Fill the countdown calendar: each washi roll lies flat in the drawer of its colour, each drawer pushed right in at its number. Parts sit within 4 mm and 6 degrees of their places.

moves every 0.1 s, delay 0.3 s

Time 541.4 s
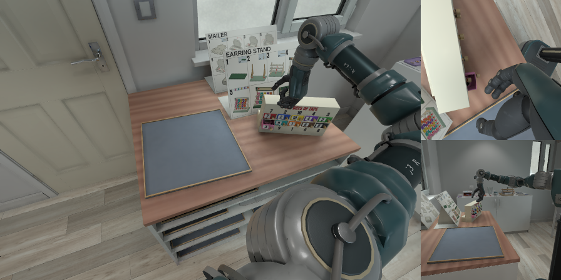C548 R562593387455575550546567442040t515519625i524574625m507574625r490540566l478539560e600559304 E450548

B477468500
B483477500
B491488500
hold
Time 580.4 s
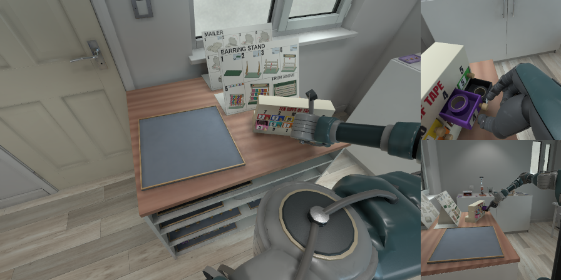C548 R598624371509577563599500487014t515526624i515566625m507543569r490540563l479539557e607549283 E450548

R500493495r500500501
R502488492e503498488
R509484494e503496486
R518482501e503494486
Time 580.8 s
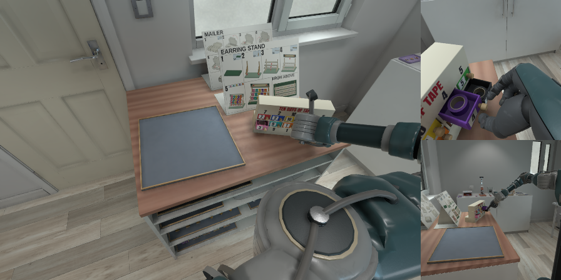C548 R598623371509577563599500487013t515527624i515567625m507543573r490540565l478539559e607549283 E450548

R522488509e501496494
R521499513e500501501
R518507516e498505510
R515511515e498506512
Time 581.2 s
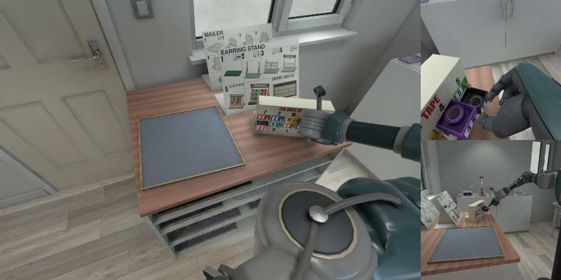C548 R602618369509577564599500487013t515527624i515567625m507543574r490540566l478539559e609547277 E450548

R511510512e498506511
R507507508
R503503504
hold
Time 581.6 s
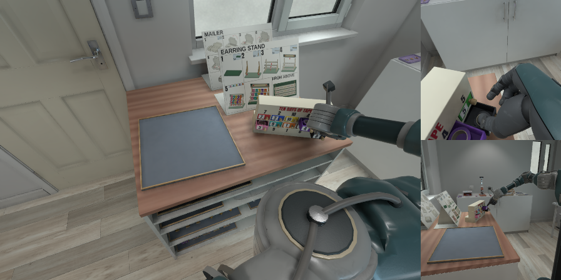C548 R610620376509577563599500487013t515527624i515567625m507543574r490540566l478539559e608548279 E450548

hold
hold
R499500501
R499501502
R500502505
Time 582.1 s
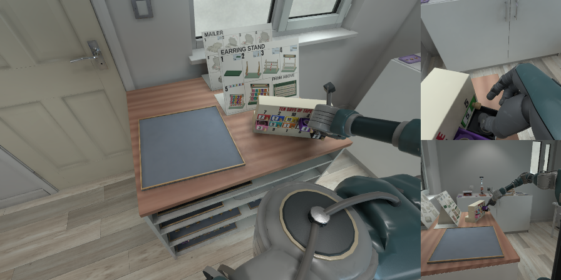C548 R613622378509577564599500487013t515527624i515567625m507543574r490540566l478539559e608549281 E450548

R500502506
R500502507
R500502507t500502500i500498500
R499502506t500504500i500495500
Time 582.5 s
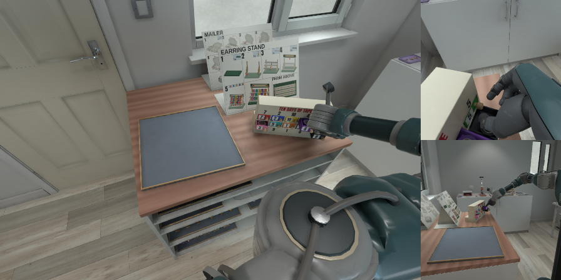C548 R613622379509577564599500487013t515527624i515567625m507543574r490540566l478539559e607549282 E450548

R499501503t500504500
R499500501t500504500i500495500
Rt500503500i500495500
Rt500503500i501495500
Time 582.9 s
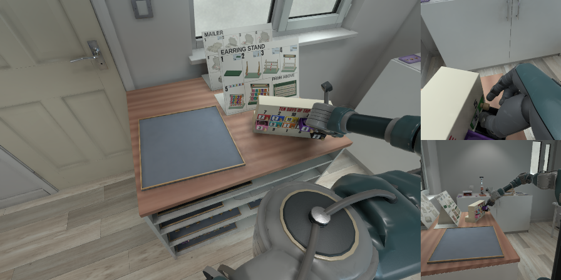C548 R613624382509577563599500487009t515529624i515564625m507543574r490540566l478539559e607550285 E450548

Rt500504500i501495500
Ri500499500
Rt500499500i500498499
Rt501509497i502488496m500500499r500500499l500500499
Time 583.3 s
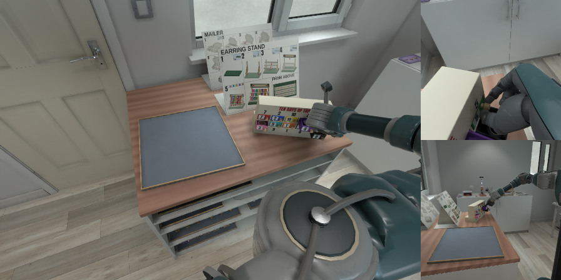C548 R613624382509577563599500487003t515533624i516559626m507543574r490540566l478539559e607550285 E450548

Rt502520493i504478491m500500497r500500497l501500497
Rt503527488i505472486
Ri505474487m500500497r500500497l501501497
Ri505473487m500500497r500500497
Rm500500497l500501498
R498500499m500500497r500500497l500500498
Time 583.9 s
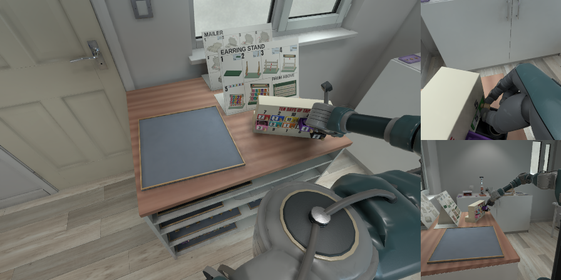C548 R613624382509577563599500487000t515536624i516556625m507544571r490540563l479539557e606550285 E450548

R498501499
R498501498m500500497r500501497l500501498
R498501497
R498501495t502525489i505472486m500500497r500501498l500501498
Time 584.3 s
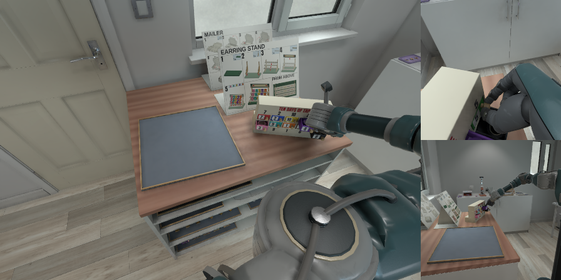C548 R613624382509577564599500486000t516537624i516556626m507544568r490540560l479540554e607550285 E450548

R498501494
R498501494
R499500493m500501499r500501499l500501499
R499500493
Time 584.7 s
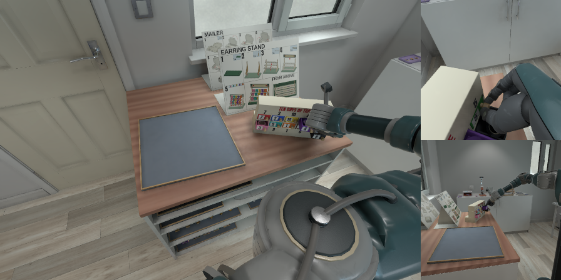C548 R613624382509577564599500487000t516536624i517556626m507544565r490541557l478541552e607550285 E450548

R498500493
R498500493
R499500493
R499500493
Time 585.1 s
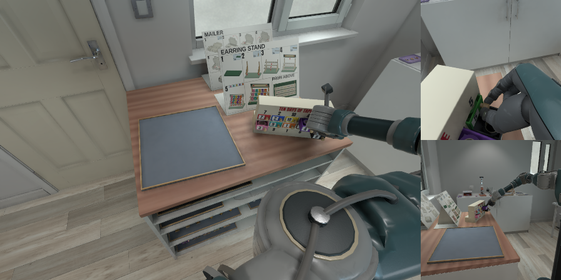C548 R613624380509577564599500487000t516536624i517556625m507545563r490542556l478542551e607549283 E450548

R499500494e501503497
R499500494
R499500494
R499500494
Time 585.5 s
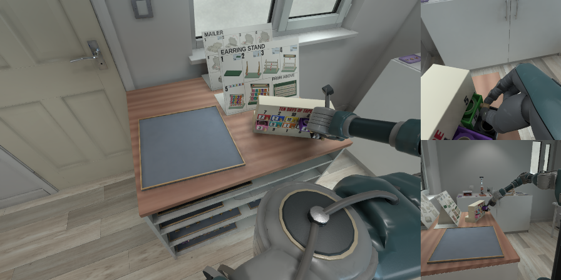C548 R613624378509577564599500487000t516536624i517556625m507545563r490542556l478542550e607549282 E450548

hold
hold
hold
R499500497
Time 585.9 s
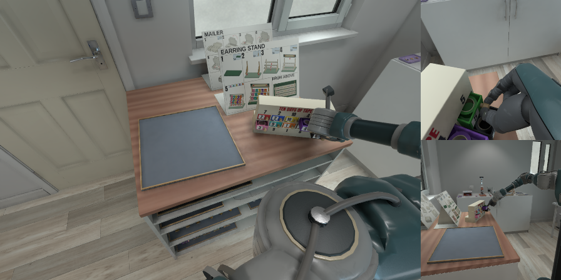C548 R612624377509577564599500487000t516536624i517556625m507545563r490542556l478542550e608549280 E450548

hold
R499500495
R499500494
R499500493
R499500493
R499500493
R499500493
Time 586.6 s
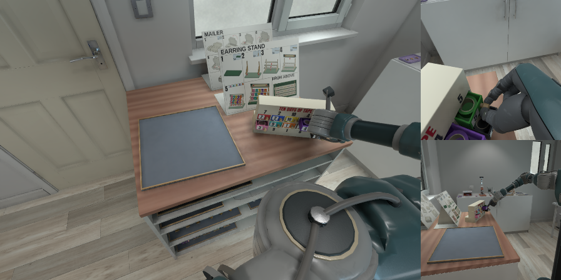C548 R612624375509577564599500487000t516536624i517556625m507545563r490542556l478542550e608549280 E450548

R499500492
R499500492
R499500493
R498500493
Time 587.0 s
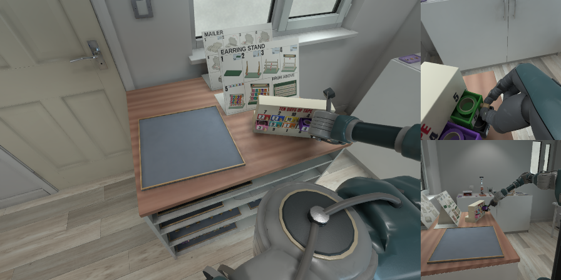C548 R612624374509577564599500487000t516536624i517556625m507545563r490542556l478542550e608548278 E450548

R498500493
R499500493
R499500494
R499500495
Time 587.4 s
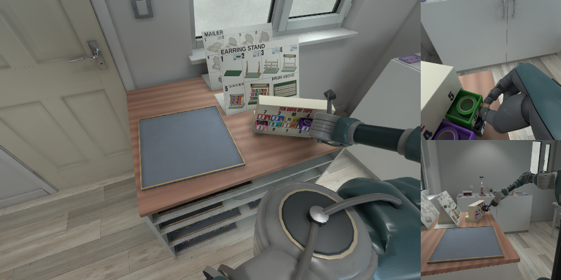C548 R612624372509577564599500487000t516536624i517556625m507545563r490542556l478542550e608548277 E450548

R499499496
hold
hold
hold
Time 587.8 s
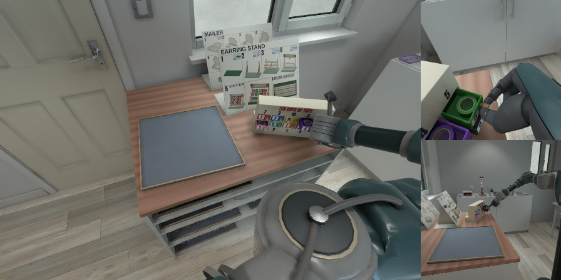C548 R611624370509577564599500487000t516536624i517556625m507545563r490542556l478542550e609548276 E450548

Rt500513495i502485494
Rt500501500i500499500
Rt500499500i500501500
Rt500499500i500502500
Rt500499499i500502499
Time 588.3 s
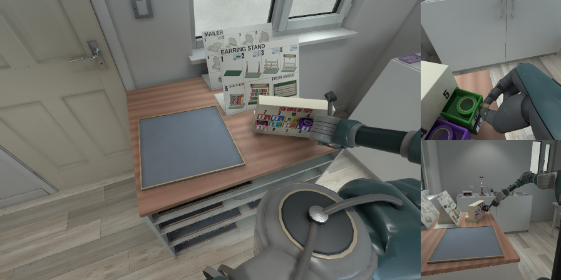C548 R611624370509577564599500487000t516536624i516556625m507545563r490542556l478542550e609547276 E450548

Rt500498500i500503500
Rt499493500i499508500m500499504r500500503l500498503
Rr500499504l500499503
Rt499497500i499505500m500498505r500498507l501498506
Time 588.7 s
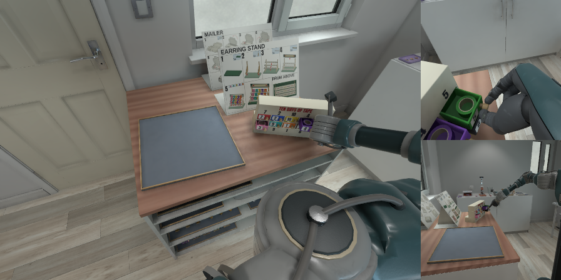C548 R611624370509577563599500487004t516533624i516558625m507545563r490542556l478542550e609547276 E450548

Rm499500506l501499503
Rr500499504
Rm500501504l500500502
R499498498m500500502r500500502
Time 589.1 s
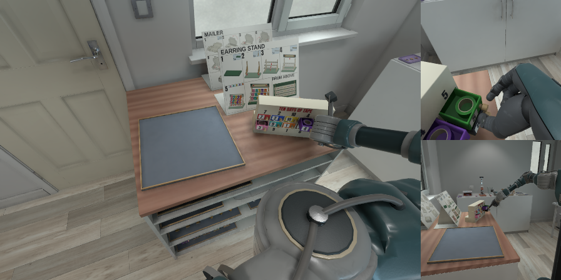C548 R611624369509577563599500487013t515527624i515565625m507543567r490541561l478540554e609547276 E450548

R498495495m500500502
R493493493m500500502l500500502e499489501
R485491491e498487503
R473491493e497492509
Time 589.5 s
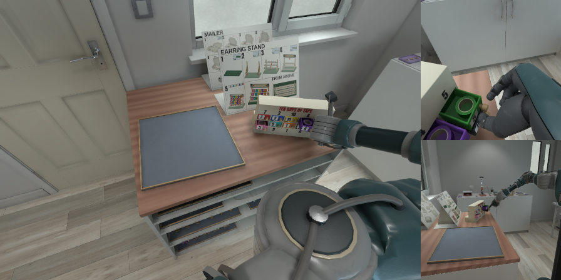C548 R612624369509577563599500487013t515527624i515566625m506543573r490540565l478540557e609547275 E450548

R462493497l501499501e497500515
R456495501e496506521
R455495502e495507524
R457497502e493509527
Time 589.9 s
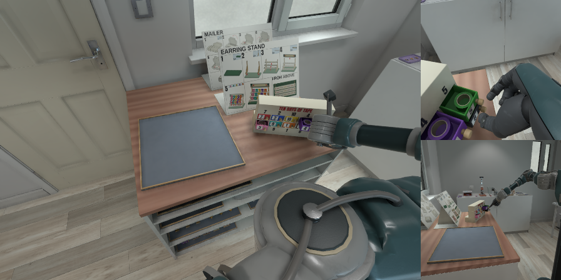C548 R606620366509577563599500487013t515527624i515566625m507543574r490540566l478540559e608543276 E450548

R460500504e492510529
R464505507e490510531
R469509510e488509532
R472511511e486508532
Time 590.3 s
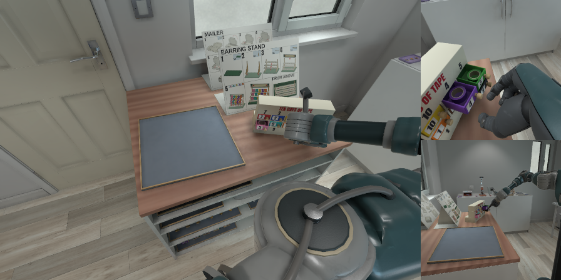C548 R588619366509577563599500486013t515527624i515566625m507543574r490540566l479539560e606545285 E450548

R472512511e485509531
R473512511e484508530
R473512512e482508530
R474511511
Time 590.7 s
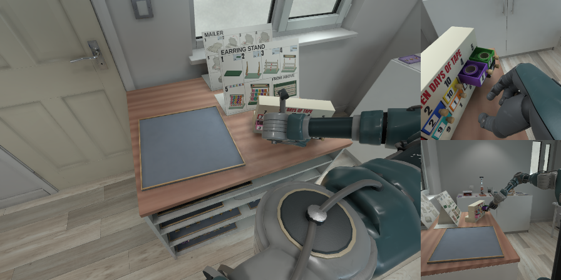C548 R575622370509577564599500487013t515527624i515566625m507543574r490540566l479539560e602549298 E450548

R474511510
R479509508
R486506505
R492503503
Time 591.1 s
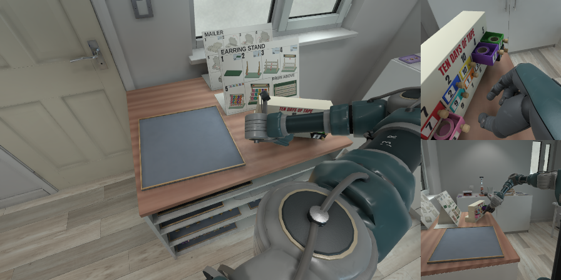C548 R564627375509577564599500487013t515527624i515566625m507543574r490540566l479539560e594553310 E450548

hold
hold
hold
hold
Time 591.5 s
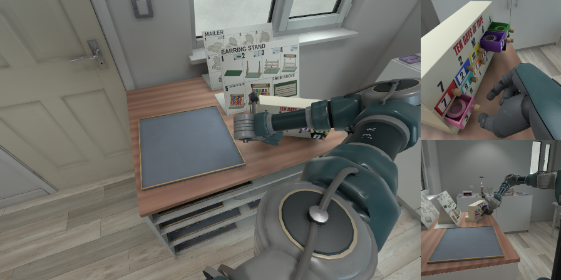C548 R558631378509577563599500486013t515527624i515566625m507543574r490540566l479539560e589554317 E450548

hold
R501499498
hold
hold
hold
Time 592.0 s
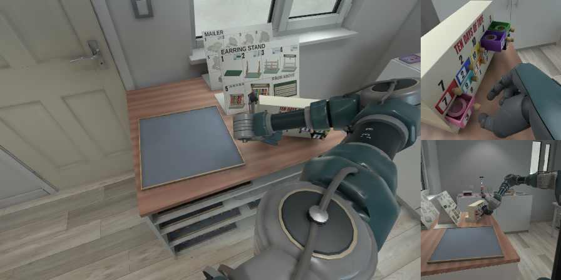C548 R557631378509577563599500487013t515527624i515566625m507543574r490540566l479539560e588554317 E450548

R500500500
R500500501
R500501504
R500502506
R500502507
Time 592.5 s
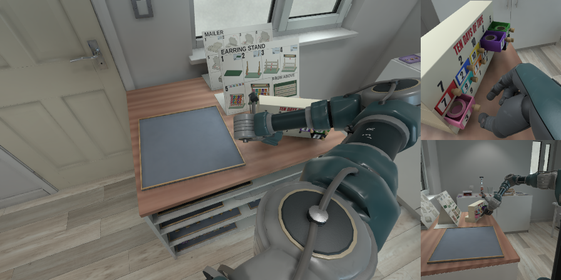C548 R558631378509577563599500487013t515527624i515566625m507543574r490540566l479539560e589554317 E450548

R500502507t500502500i500497500
R500501505t500504500i500495500
R501500502t500504500i500495500
R500499500t500504500i501494500
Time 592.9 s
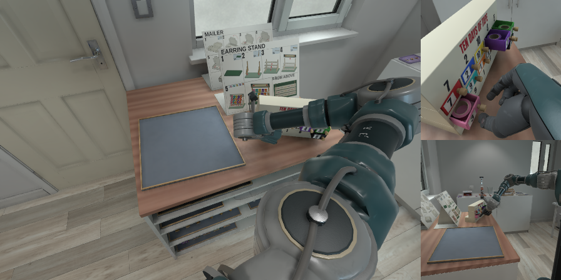C548 R558632381509577563599500487013t515527624i515566626m507543574r490540566l479539560e588554318 E450548

Rt500503500i501494500
Rt500503500i501494500
Rt500504500i501494500
Rt499500500i500497500
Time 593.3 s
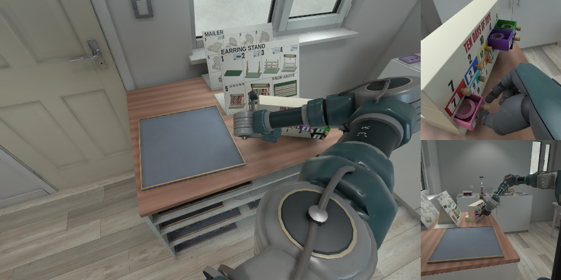C548 R558632382509577563599500487005t515532624i516559626m507543574r490540566l479539560e587554319 E450548

Rt501509497i502489496m500500499r500500499l500501499
Rt502520492i504479490m500500497r500500497l500500497
Rt503527488i505473485
Rm500500497r500500497l501500497
Rt502523491i505477489m500500497r500500497
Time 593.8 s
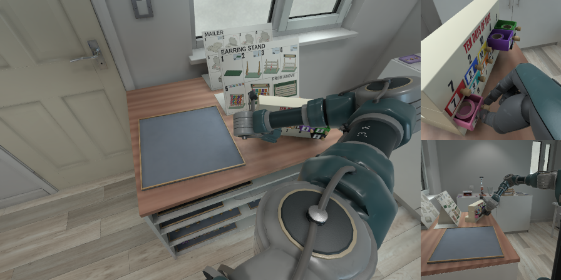C548 R558632382509577563599500487001t515534624i516555626m506543574r491540565l479539560e587554319 E450548

Rt501520493i503481492m500500497l501501497
Rt500513496i502487495m500500497r500500497
R500501499t501515495i503484493m500500497l500500498
R500501498t501518493i503480491m500500497r499501497l500500498
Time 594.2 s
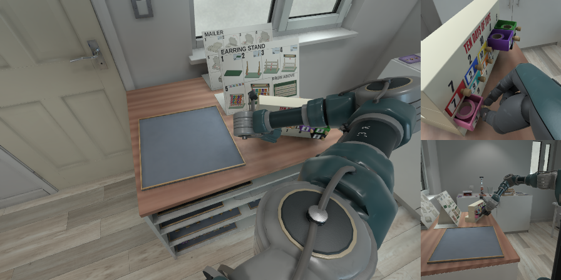C548 R558632382509577563599500486000t516536624i516553625m507544570r491540562l479539556e587554319 E450548

R499501498t501516495i502483493m500500497l500500498
R499501497t500518493i501481491m500500497l500501498
R499501494t501521492i503478490m500501498r500501499
R499501494t500523490i502475487m500501498l500501499
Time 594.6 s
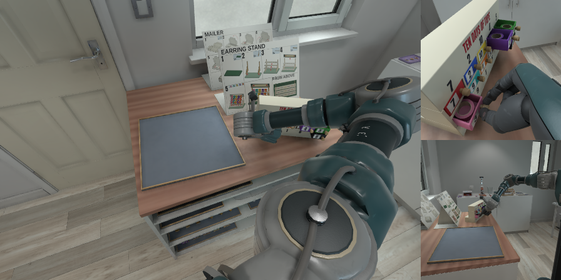C548 R558632382509577564599500486000t517536624i519554626m507544566r491540558l479540553e587554319 E450548

R499500493t500526489i502473486m500501499r500502499
R499501492t500526488l500501499
R499501491
R499501491i504474486
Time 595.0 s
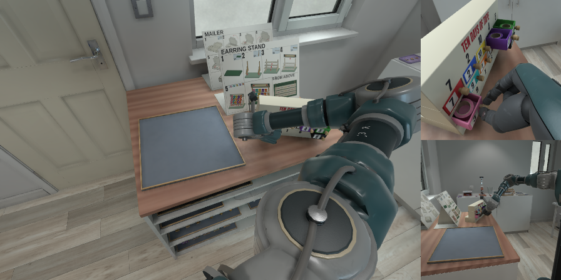C548 R558632381509576564599500486000t518536624i518554625m507545563r490541557l479541551e587554319 E450548

R499501491
R499501491
R498501491
R498501492
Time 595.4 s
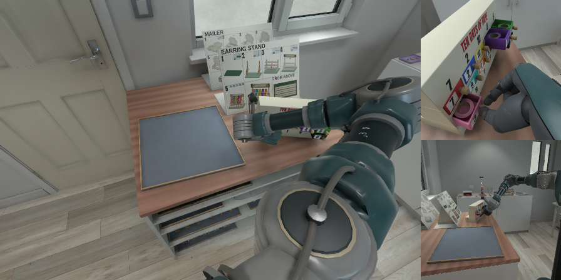C548 R558632380509576564599500486000t518537624i517554626m507545563r490543556l478542551e587554318 E450548

R498501493
R499501494
R499501495t499524489
hold
